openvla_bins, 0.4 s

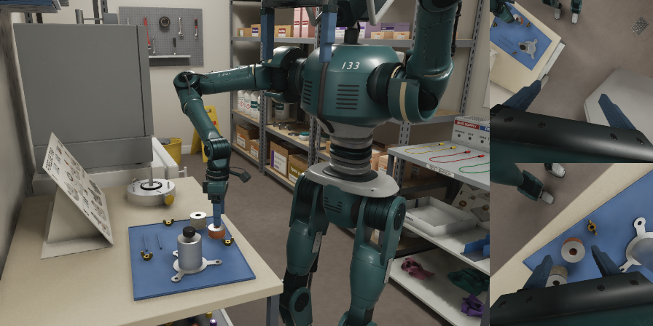R -78 159 1206, 0 96 29, -7 29 -95, 74. L 84 -184 670, 0 95 30, 71 22 -67, 110. Base. Camera 594, 0 -95 -31

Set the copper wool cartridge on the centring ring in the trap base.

128 133 129 128 128 128 172 128 128 128 128 128 128 255 128 128 128
